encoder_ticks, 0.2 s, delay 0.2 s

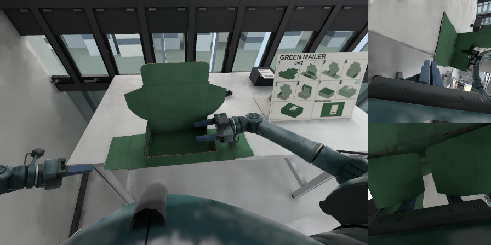R joints 31 48 -49 86 140 -56 83, 463 -129 80, 11 98 -17, -99 11 -1, 60. L joints 53 79 -90 101 149 -32 -26, 408 281 19, 32 -74 -59, -6 -63 77, 4. Torso joints 367. Base. Head -10 46. Camera 107 -13 515, 68 -12 -72, -17 -99 0
2397,2597,1496,3024,3647,1412,2992,60,2652,2944,1023,3194,3745,1679,1752,4,367,0,0,2048,1936,2574

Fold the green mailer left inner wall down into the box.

2392,2591,1495,3010,3651,1405,2987,60,2582,2878,1043,3161,3755,1730,1711,6,366,0,0,2048,1936,2574
